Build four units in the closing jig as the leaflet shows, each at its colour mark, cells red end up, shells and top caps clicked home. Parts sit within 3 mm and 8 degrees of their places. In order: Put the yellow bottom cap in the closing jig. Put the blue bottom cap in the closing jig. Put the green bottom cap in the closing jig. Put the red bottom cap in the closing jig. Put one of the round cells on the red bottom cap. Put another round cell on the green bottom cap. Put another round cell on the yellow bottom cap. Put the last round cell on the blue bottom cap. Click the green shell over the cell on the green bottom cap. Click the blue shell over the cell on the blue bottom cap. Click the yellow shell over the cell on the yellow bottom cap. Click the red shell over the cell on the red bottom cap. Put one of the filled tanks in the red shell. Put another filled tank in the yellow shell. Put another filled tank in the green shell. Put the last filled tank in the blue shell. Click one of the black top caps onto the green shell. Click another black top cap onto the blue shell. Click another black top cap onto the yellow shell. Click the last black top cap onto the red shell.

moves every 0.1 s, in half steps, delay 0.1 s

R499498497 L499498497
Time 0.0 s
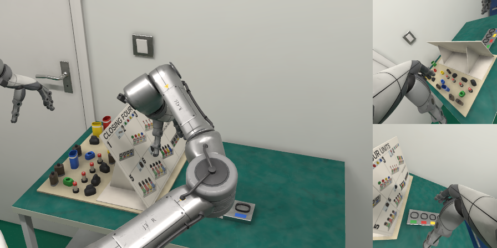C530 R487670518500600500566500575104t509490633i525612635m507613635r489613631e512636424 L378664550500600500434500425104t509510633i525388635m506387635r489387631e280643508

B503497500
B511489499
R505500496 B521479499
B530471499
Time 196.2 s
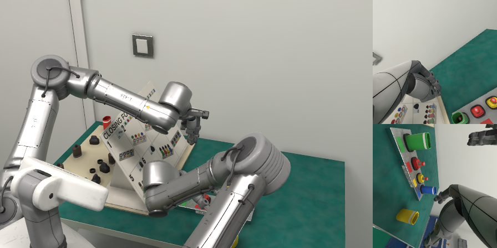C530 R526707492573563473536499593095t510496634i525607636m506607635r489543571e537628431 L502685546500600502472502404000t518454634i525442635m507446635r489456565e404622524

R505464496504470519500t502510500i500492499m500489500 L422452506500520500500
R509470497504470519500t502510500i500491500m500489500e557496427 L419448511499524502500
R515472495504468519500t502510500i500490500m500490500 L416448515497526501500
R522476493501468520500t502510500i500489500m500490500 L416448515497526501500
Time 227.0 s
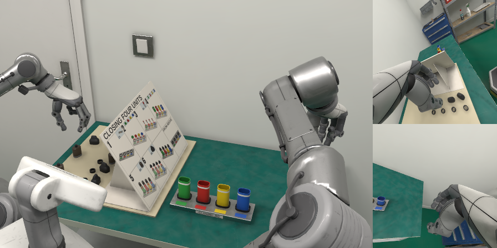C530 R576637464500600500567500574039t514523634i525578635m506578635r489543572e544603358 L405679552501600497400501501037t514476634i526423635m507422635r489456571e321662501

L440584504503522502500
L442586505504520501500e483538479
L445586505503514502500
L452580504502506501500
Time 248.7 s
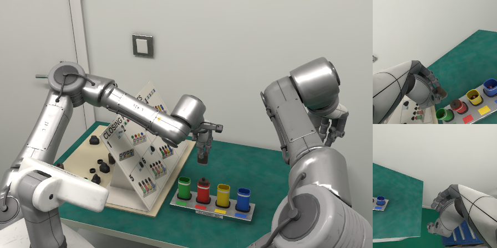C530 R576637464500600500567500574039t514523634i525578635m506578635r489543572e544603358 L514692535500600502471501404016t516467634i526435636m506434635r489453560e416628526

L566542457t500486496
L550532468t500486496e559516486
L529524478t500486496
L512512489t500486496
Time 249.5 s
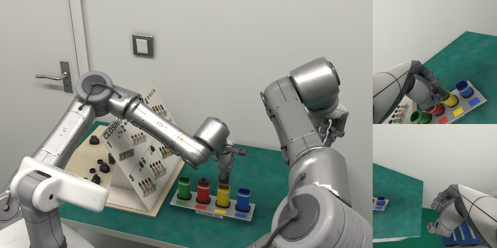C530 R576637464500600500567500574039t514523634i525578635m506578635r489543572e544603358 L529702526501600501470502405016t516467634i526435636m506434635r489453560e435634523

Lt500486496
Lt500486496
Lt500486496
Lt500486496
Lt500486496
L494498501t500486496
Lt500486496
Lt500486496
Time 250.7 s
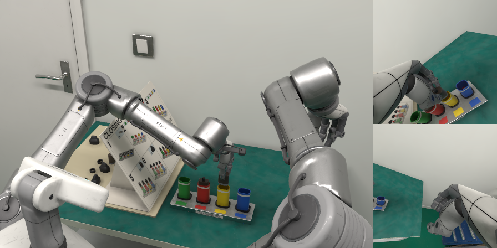C530 R577637464500600500567500574039t514523634i525578635m506578635r489543572e544603358 L529703526501600501470502405016t516467634i526435636m506434635r489453560e435634523

L498510503489494498500t500486496
L499518504489494498500t499486496
L499520502494496498500t499486496
L498522499t499486496
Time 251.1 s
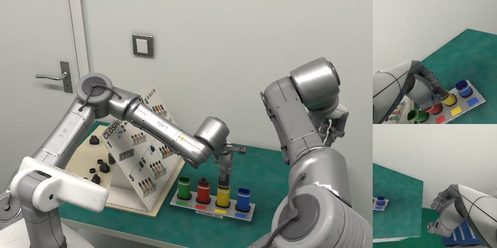C530 R576637464500600500567500574039t514523634i525578635m506578635r489543572e544603358 L529706526502600496473496404016t516467634i526435636m506434635r489453560e434636524

L498522499t499486496
L498520499t499486496
L497520501t499486496
L496518499t499486496
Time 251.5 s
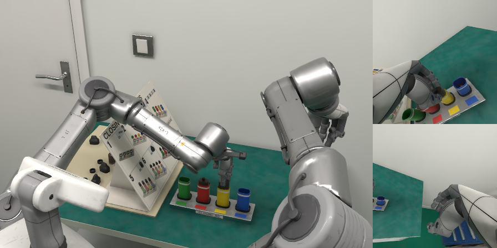C530 R576637464500600500567500574039t514523634i525578635m506578635r489543572e544603358 L529711526502600495474496404016t516467634i526435636m506434635r489453560e435639525

L496512499t499486496
L498506499t499486496
L498502499t499486496
Lt499486496
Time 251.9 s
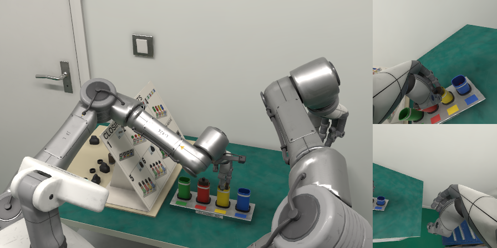C530 R576637464500600500567500574039t514523634i525578635m506578635r489543572e544603358 L529713526502600495474496404016t516467634i526435636m506434635r489453560e436641526

Lt499486496
Lt499486496
Lt499486496
L498500499t499486496
L498502499t500493498i499504499m500503499
L498504499t500499500i500500501m500500501
Lt500501500i500499500m500499500
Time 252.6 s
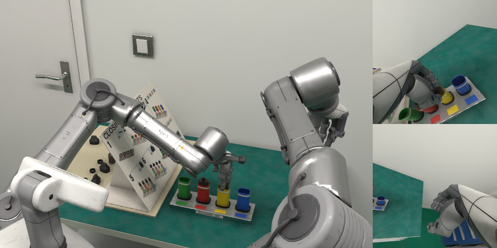C530 R576637464500600500567500574039t514523634i525578635m506578635r489543572e544603358 L529713526502600495474496404017t516467634i526435636m506434635r489453560e436641526

hold
L498506499t500500499i500499499m500498500
Lt500500499i500498500
L487494501t499504500i500495500m500493501
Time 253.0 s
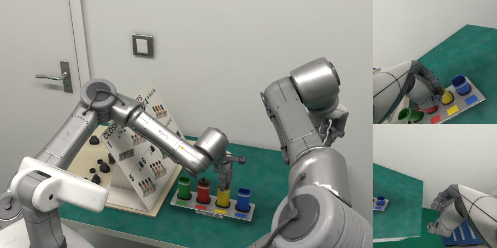C530 R576637464500600500567500574039t514523634i525578635m506578635r489543572e544603358 L529714527502600496474496404020t515469634i526433636m506434634r489453560e436641526

L470480506t499508500i500490500m500488502r500502505e473484504
L450462515m500488501e452474507
L433446519t499503500m500495500r500501506e433470511
L421438523m501500500r500501506e421470511
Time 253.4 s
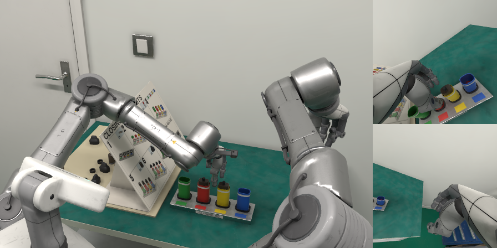C530 R577637464500600500567500574039t514523634i525578635m506578635r489543572e544603358 L522708529502600495474496404038t514476634i526424636m506421635r489455565e430637527

L417436525i499500500r500501505e415472507
L417438525m500501500r500501504e412476503
L417436525e412478500
L416436527e411482497
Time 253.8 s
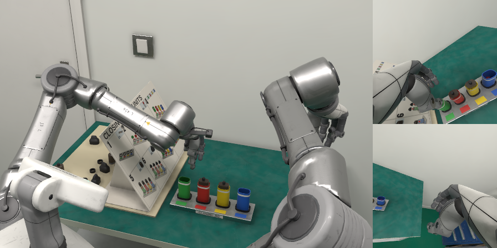C530 R576637464500600500567500574039t514523634i525578635m506578635r489543572e544603358 L504695534503600495474496404037t514476634i525423636m507423635r489456571e410631529

L416438527e416486493
L417438525501496503500e421488489
L418438528501490503500e428490486
L417438529502488501500e429492485
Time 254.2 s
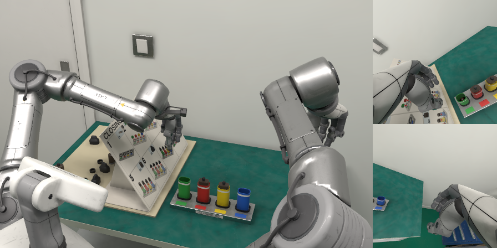C530 R576637464500600500567500574039t514523634i525578635m506578635r489543572e544603358 L486682540503600496476497403037t514476634i525423636m507423635r489456571e390627527

L415438528500488500500
L414440530501486503500
L415440531501484503500
L416444534501484503500
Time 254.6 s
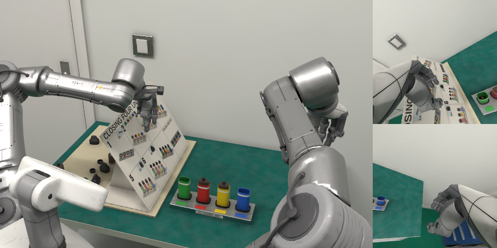C530 R576637464500600500567500574039t514523634i525578635m506578635r489543572e544603358 L468669547503600497486497401037t514476634i525423636m507423635r489456571e374627524

L415450535501484503500
L411460535501482503500
L406470534502482501500e447514482
L403490535502482501500e445520481
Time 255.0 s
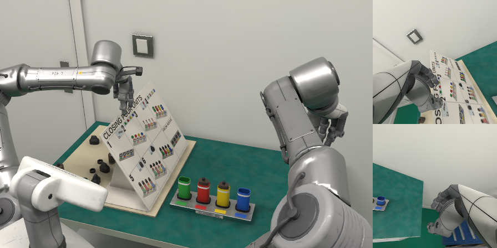C530 R576637464500600500567500574039t514523634i525578635m506578635r489543572e544603358 L449659555503600497498497400037t514476634i525423636m507423635r489456571e361629520

L403512532501482503500
L406532527502480504500
L412550522502480504500
L418562516501482503500
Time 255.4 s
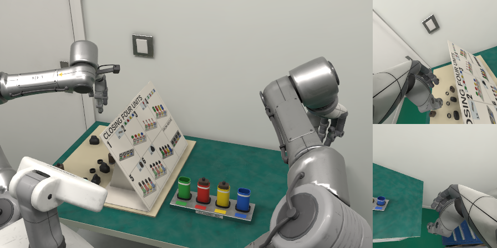C530 R576637464500600500567500574039t514523634i525578635m506578635r489543572e544603358 L428664563502600499512498401037t514476634i525423636m507423635r489456571e347636516

L424566510502482501500
L428570508502482501500
L431574507501482503500
L432578506501484503500
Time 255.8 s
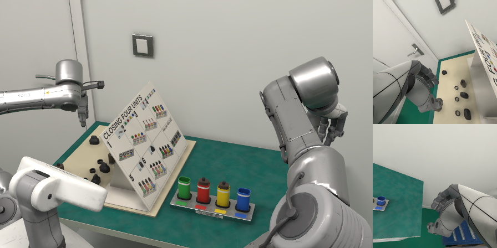C530 R576637464500600500567500574039t514523634i525578635m506578635r489543572e544603358 L411680566502600499526499403037t514476634i525423636m507423635r489456571e335646511

L434580502502484501500
L437582502502484501500
L437582502500486500500
L440578501500488500500e471526471
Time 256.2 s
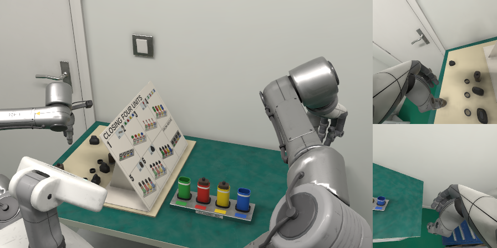C530 R576637464500600500567500574039t514523634i525578635m506578635r489543572e544603358 L397698567501600500537500407037t514476634i525423636m507423635r489456571e326653504

L444574502502488501500e478522476
L457562501502492501500e483516482
L469548499502494501500e489510488
L482530498e497498493
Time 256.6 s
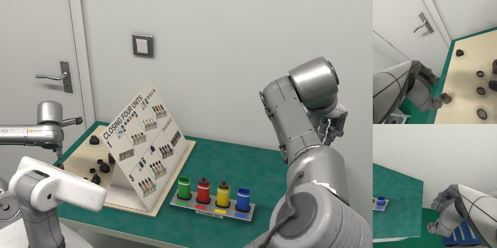C530 R576637464500600500567500574039t514523634i525578635m506578635r489543572e544603358 L386713568500600500544500410037t514476634i525423636m507423635r489456571e320658498

L491514496e499498497
L497502498500500500500
hold
hold
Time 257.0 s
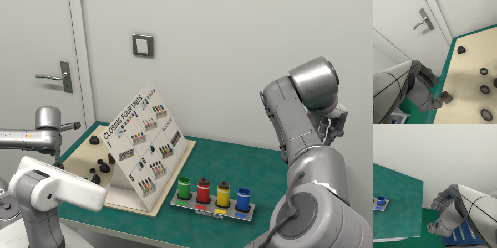C530 R576637464500600500567500574039t514523634i525578635m506578635r489543572e544603358 L384717568500600500545500411037t514476634i525423636m507423635r489456571e319658497

hold
hold
L502496497
L503496495
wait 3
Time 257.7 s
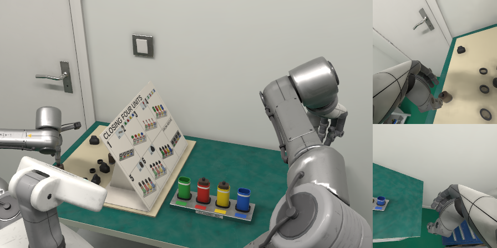C530 R576637464500600500567500574039t514523634i525578635m506578635r489543572e544603358 L384717568500600500545500411037t514476634i525423636m507423635r489456571e319658497

L501520496
L502542494500502500500
L502542494
L502532494500502500500
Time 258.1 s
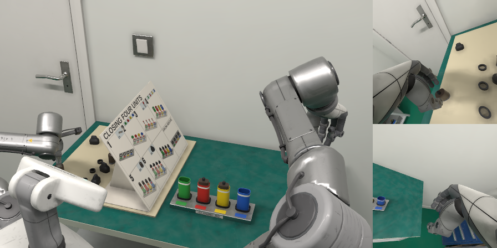C530 R576637464500600500567500574039t514523634i525578635m506578635r489543572e544603358 L384723567500600500544500410037t514476634i525423636m507423635r489456571e319658498

L501516496
hold
hold
L501498498t500499500i500503500m500502500
L501500498t501495500i500506500m500505500
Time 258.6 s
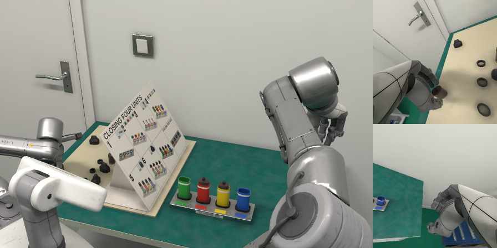C530 R576637464500600500567500574039t514523634i525578635m506578635r489543572e544603358 L384726567500600500543500410037t514476634i525423636m507423635r489456571e320657498

Li500506500
Lt501496500i500506500m500505500
Lt501496500i500506500m500505500
Li500506500m500505500
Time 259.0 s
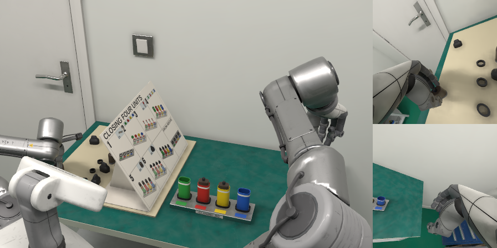C530 R576637464500600500567500574039t514523634i525578635m506578635r489543572e544603358 L385726567500600500543500410026t515471634i525430636m507428635r489456571e320657498

Lt501496500i500507499m500505500
Lt500499500i500502499m500505500
Lt500501500m500505500
Lt500498500i500502500m500501500
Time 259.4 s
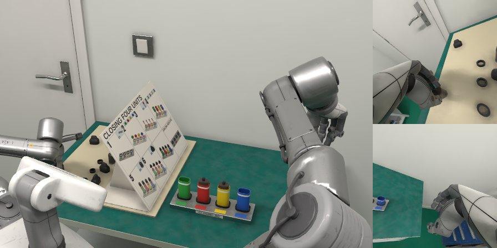C530 R576637464500600500567500574039t514523634i525578635m506578635r489543572e544603358 L385726567500600500543500410019t515470634i526435636m507434636r489456571e320657498

L499494497t501492498i499504499m500501499r500500499
L505474496t501486497i499507499m500503498r500500497
L512450496t502484496i499508498m500506497
L525430497500502500500t501485496i499509497r500500497
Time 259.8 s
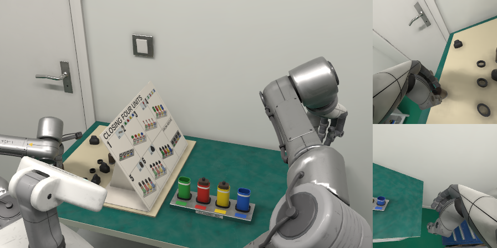C530 R576637465500600500567500574039t514523634i525578635m506578635r489543572e544603358 L385724567500600500544500410017t515469634i526436636m507434635r489456570e320657498

L537416498500504500500t501485496i498510497m500508497r500500497
L546408499500508500500t501485496r500500497
L549404498499510502500t501485496i498509497r500500497
L550404497499510502500t501485496m499507497r500499497
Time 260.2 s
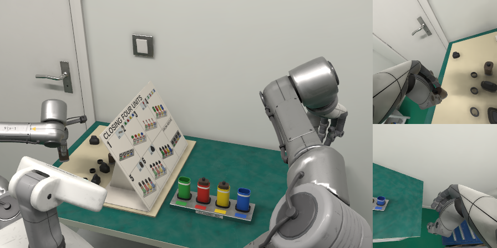C530 R576637464500600500567500574039t514523634i525578635m506578635r489543572e544603358 L392707567501600500541500409016t516468634i526436636m507435635r489456566e322655501

L551406495500510500500t501485496r500499497
L554408494500512500500t501485496r500499497
L555410493500514500500t501485496
L556410491502514501500t501485496r500499498
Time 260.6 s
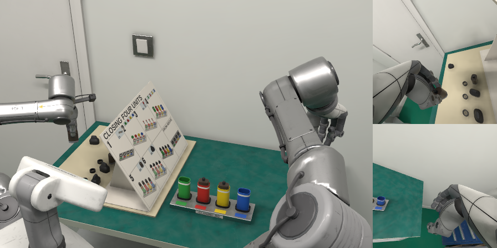C530 R576637464500600500567500574039t514523634i525578635m506578635r489543572e544603358 L403687567500600500533500406016t515468634i526436636m507435635r489455562e329650507

L557412489502514501500t501485496
L562412485500514500500t501485496r500499499e551454524
L565416480500514500500t501485496
L568420475503516499500t501485496
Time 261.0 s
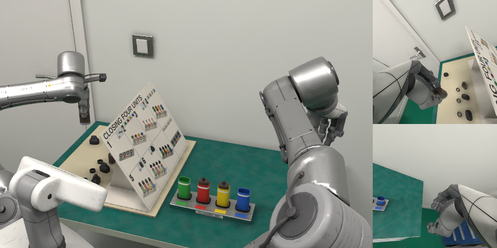C530 R576637465500600500567500574039t514523634i525578635m506578635r489543572e544603358 L416668565500600500523500403016t515468634i526436636m507435635r489454560e339642513

L571432468500516500500t501485496
L576446461500514500500t501485496
L583462454501516498500t501485496
L584484447501516498500t501485496
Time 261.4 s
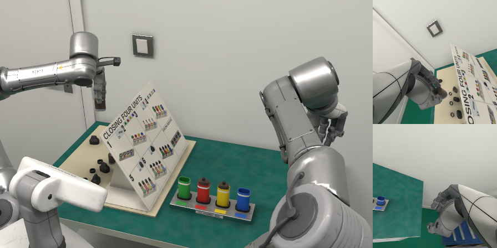C530 R576637464500600500567500574039t514523634i525578635m506578635r489543572e544603358 L432653558500600501511501401016t515468634i526436636m507435635r489454560e351632517

L585506446500516500500t501485496e554466509
L583528449500516500500t501485496e554472509
L581544452501516498500t501485496i498510497e553484513
L578556460501516498500t501485496e553492518
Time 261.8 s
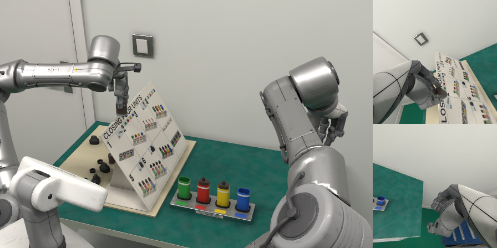C530 R576637464500600500567500574039t514523634i525578635m506578635r489543572e544603358 L451654547499600501499501400016t515468634i526436636m507435635r489454560e363625519

L575564470498514499500t501485496m500506498e555498519
L572570478498514499500t501485496e555504522
L570572481499514497500t501485496i498510496
L567576484499514497500t501485496
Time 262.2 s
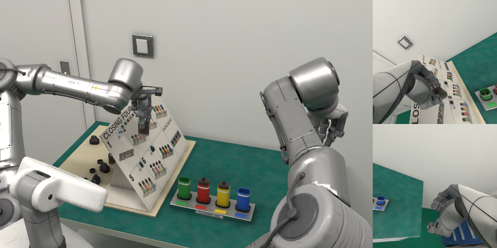C530 R576637464500600500567500574039t514523634i525578635m506578635r489543572e544603358 L468668540499600502488501401016t515468634i526436636m507435636r489454560e375624522

L568580487501514498500t501485496
L566580490501514498500t501485496
L565578492499512497500t501485496e562526521
L559576493499510497500t501485496e562526519
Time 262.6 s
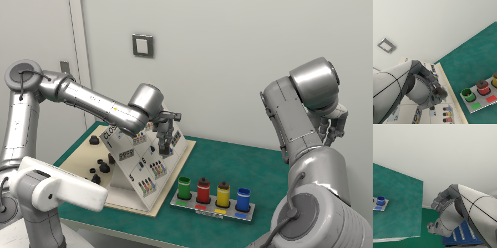C530 R576637464500600500567500574039t514523634i525578635m506578635r489543572e544603358 L484685537499600502477502403016t515468634i526436636m507435636r489454560e389628528

L553570496501508498500t501485496e557530518
L540554497501506498500t501485496e545528515
L525536497t501485496e530520510
L511518498499502497500t501485496
